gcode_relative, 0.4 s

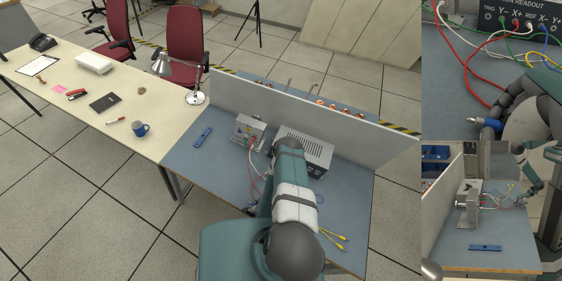R 333 -53 -3, 39 31 -87, 62 -78 0, 4, tips 17 30 106, 19 54 107, 7 43 68. Base. Camera 13 172 1010, 59 -1 -81, -1 -100 0

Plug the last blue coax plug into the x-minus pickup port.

G91 G1 X1.0 Y0.2 Z4.1 A0.5 B-0.1 C0.0 S0.5
M100 (thumb) 0.5 2.5 -0.7
M100 (index) 0.4 -1.9 -1.1
